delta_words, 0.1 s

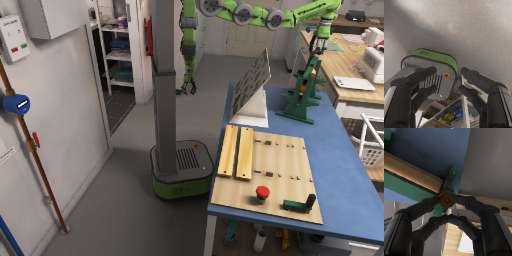R 702 461 1440, -1 100 0, 1 0 100, 21, tips 18 -20 146, 18 18 146, -18 5 141, -18 -5 142. L 6 970 1921, -1 98 -21, 91 10 40, 40, tips 18 28 147, 18 -27 147, -18 -27 147, -18 27 147. Base. Camera 1574, 2 56 83, 100 -3 0

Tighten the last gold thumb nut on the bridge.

R left 1 near 9 cw 30 close 15t500523490i501470485m500485491r500515491 L right 0 open 1t500500500i500500500m500500500r500500500 B500500500
